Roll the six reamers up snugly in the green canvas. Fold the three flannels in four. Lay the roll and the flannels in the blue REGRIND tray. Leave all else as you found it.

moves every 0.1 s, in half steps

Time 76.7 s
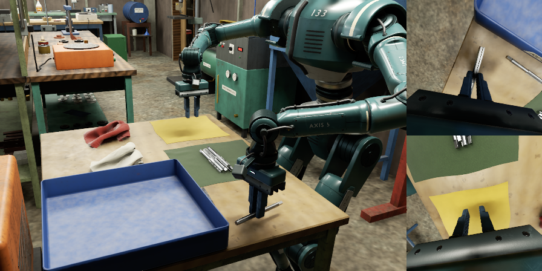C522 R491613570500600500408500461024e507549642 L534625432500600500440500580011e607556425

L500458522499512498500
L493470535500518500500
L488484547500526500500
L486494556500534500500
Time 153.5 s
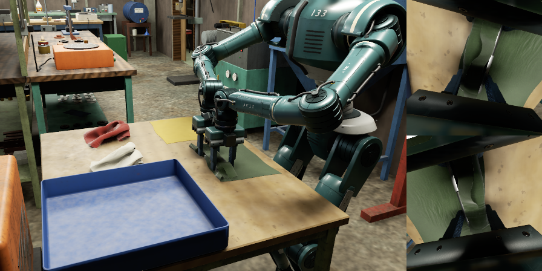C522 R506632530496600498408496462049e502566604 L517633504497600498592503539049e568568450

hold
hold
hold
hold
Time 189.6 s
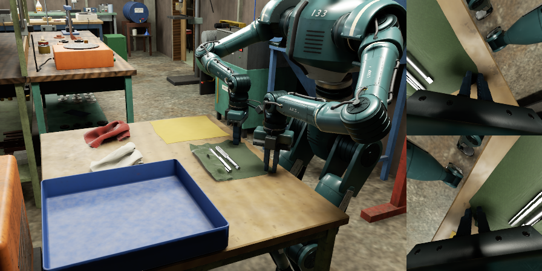C522 R531633555500600499463499407013e506566624 L554633501500600500593500463014e588568436

R501506502502500499497 L500506500500500500497
hold
R500506504502500499497 L499506498500500500497
hold
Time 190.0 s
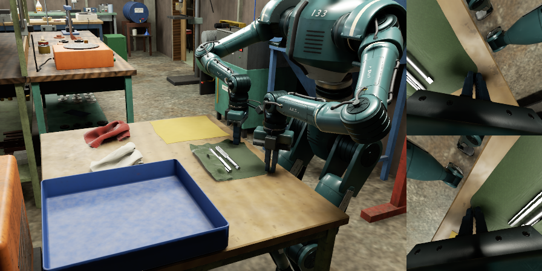C522 R531633555500600500463500407007e505566624 L554633501500600500593500463007e588568436

R500506504502502499497 L501506497500500500497
hold
R501508502500500500500 L502504499
L500506500
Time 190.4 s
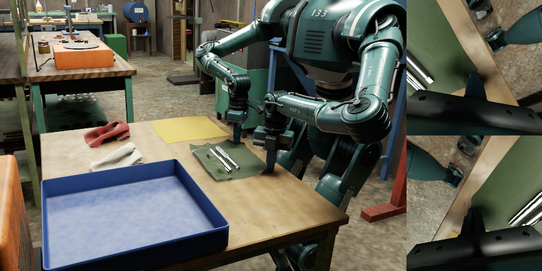C522 R531633555500600500463500407002e506566624 L554633501500600500593500463000e588568436

R501506502
hold
hold
hold
L500504500
hold
hold
L500506500
hold
hold
hold
hold
hold
L500504500
hold
L500506500
hold
hold
hold
hold
hold
hold
L500504500
hold
hold
L500506500
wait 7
L502504499
hold
L500506500
hold
hold
hold
L500500500
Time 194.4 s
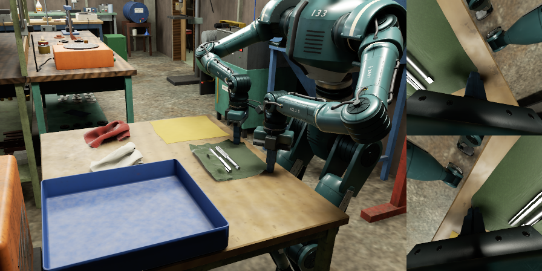C522 R531633555500600500463500407002e506566624 L554633501500600500593500463000e588568436

hold
L500496500
L500492500
L499490498
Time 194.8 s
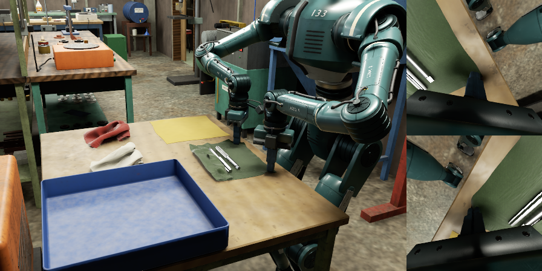C522 R531633555500600500463500407002e506566624 L554632501500600500593500463000e588568436

L499492498
L500496500
L500500500498500501500
L500500500
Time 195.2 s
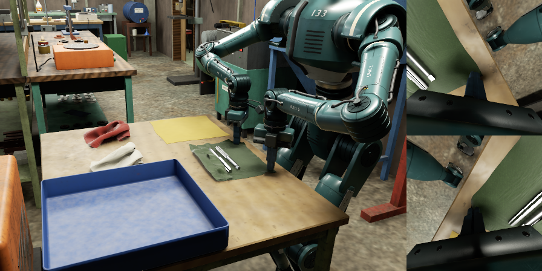C522 R531633555500600500463500407002e506566624 L554631501500600500593500463000e588567436

L501500502500500500500
L500500500500500500540
L500500500500500500540
L500500500500500500540
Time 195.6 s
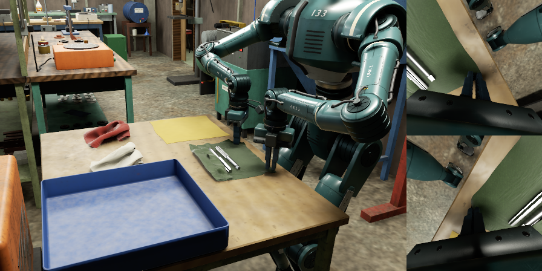C522 R531633555500600500463500407002e506566624 L554631501500600500593500463012e588567436

L498500501500500500538
hold
hold
hold
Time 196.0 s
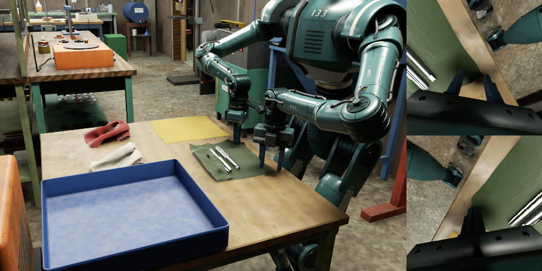C522 R531633555500600500463500407002e506566624 L554631501500600500593500463046e587567436

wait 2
L500498500
L498496501
L496496502
L496496502
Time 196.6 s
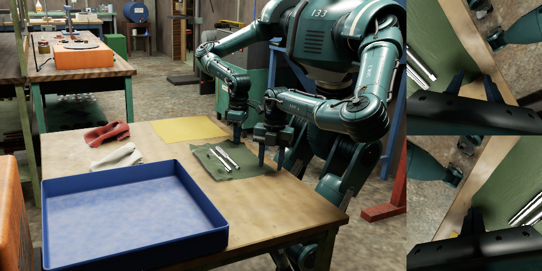C522 R531633555500600500463500407002e506566624 L554631502500600500593500463046e587567436

L496494500
L496494502502500499500
L496496502
L496496502
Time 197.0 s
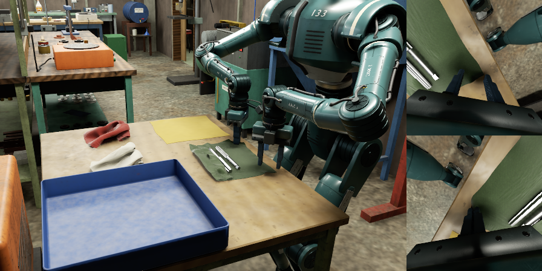C522 R531633555500600500463500407002e506566624 L553630502500600500593500463046e587567436

hold
hold
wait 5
L498502501500500500506
L495506503
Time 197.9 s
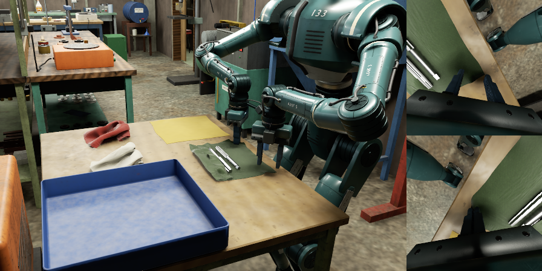C522 R531633555500600500463500407002e506566624 L553629502500600500593500463051e586567436

L491512504
L490516507
L490514507
L493508504
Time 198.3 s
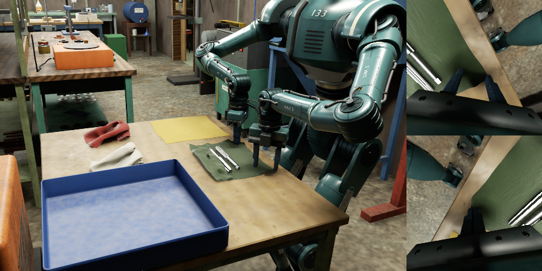C522 R531633555500600500463500407002e506566624 L551632503500600500593500463052e585568438

hold
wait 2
L498502501
L498504501
L500506500
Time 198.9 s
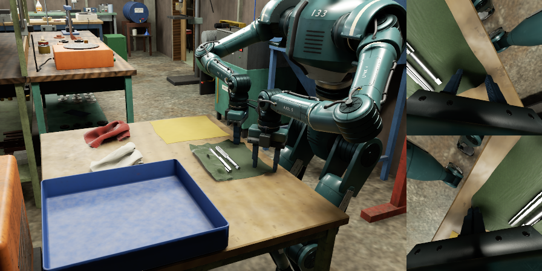C522 R531633555500600500463500407002e506566624 L550633503500600500593500463052e584568438

L500506500
L500506500
L500506500
hold
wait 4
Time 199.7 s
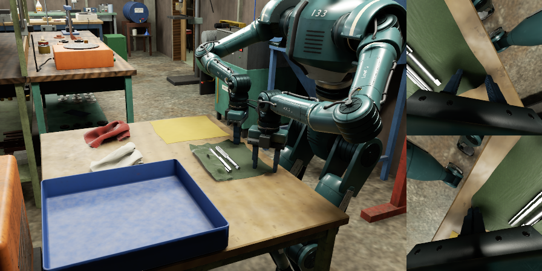C522 R531633555500600500463500407002e506566624 L550633503500600500593500463052e584569438

L500506500499500498500
hold
L500504500
L502504499499498498500
hold
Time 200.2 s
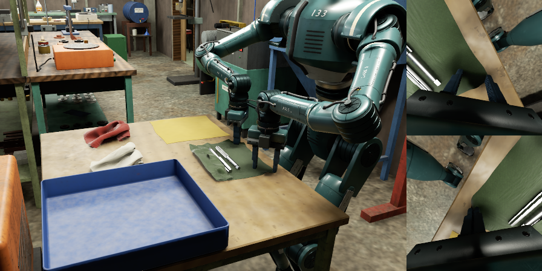C522 R531633555500600500463500407002e506566624 L550633503501600500593499463052e584569438

L500506500
hold
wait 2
L502506499500500500500
hold
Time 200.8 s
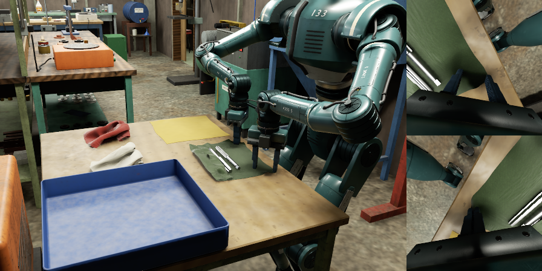C522 R531633555500600500463500407002e506566624 L550633503501600500593499463051e584569438

L500504500
hold
hold
L500504500500500500497
L500506500
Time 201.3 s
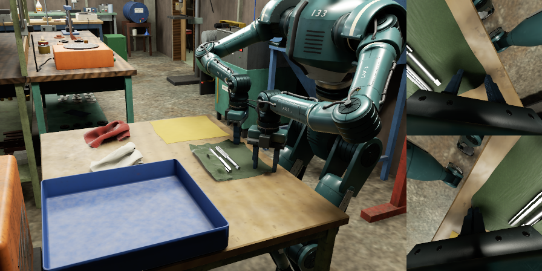C522 R531633555500600500463500407002e506566624 L550633504501600500593499463049e584569438

L502506499500500500497
hold
L500506500500500500497
hold
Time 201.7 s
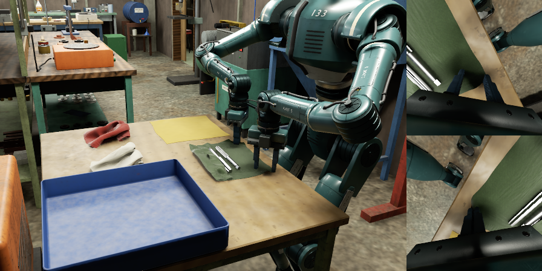C522 R531633555500600500463500407002e506566624 L550633504501600500593499463044e584569438

L500504500500500500497
hold
L499506498500500500497
hold
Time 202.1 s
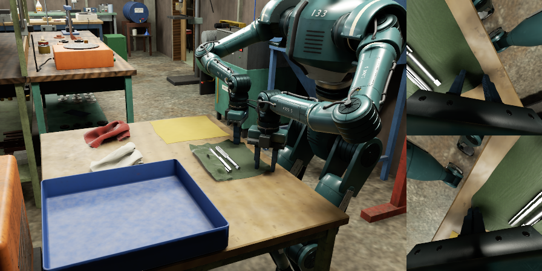C522 R531633555500600500463500407002e506566624 L550633504501600500593499463038e584569438

L499506498500500500497
hold
L502504499500500500497
hold
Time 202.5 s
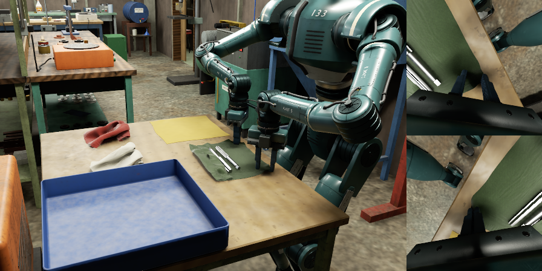C522 R531633555500600500463500407002e506566624 L551633503501600500593499463033e584569438

L500506500500500500497
hold
L499506498500500500497
hold
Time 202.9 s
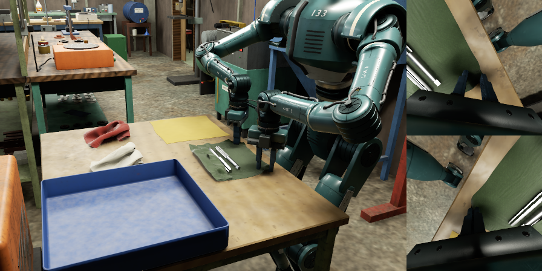C522 R531633555500600500463500407002e506566624 L551633503501600500593499463028e584569438

L500504500500500500497
hold
L500506500500500500497
hold
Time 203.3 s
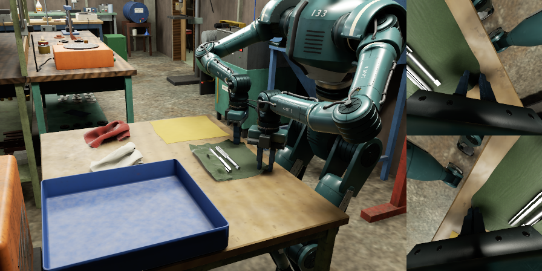C522 R531633555500600500463500407002e506566624 L551633504501600500593499463023e584569438

L499506498500500500497
hold
L500504500500500500497
hold
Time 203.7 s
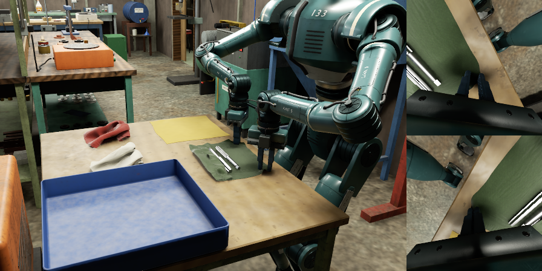C522 R531633555500600500463500407002e506566624 L551633504501600500593499463018e584569438

L500506500498500501497
hold
L500506500500500500497
hold
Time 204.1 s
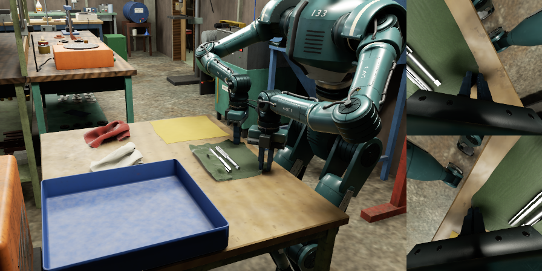C522 R531633555500600500463500407002e506566624 L551633504501600500593499463013e584569438

L499504498500500500497
hold
L500506500499500498497
hold
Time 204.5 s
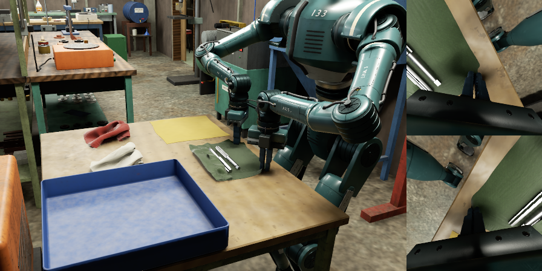C522 R531633555500600500463500407002e506566624 L550633504501600499593499463006e584569438

L502506499500500500497
hold
L501506497
hold
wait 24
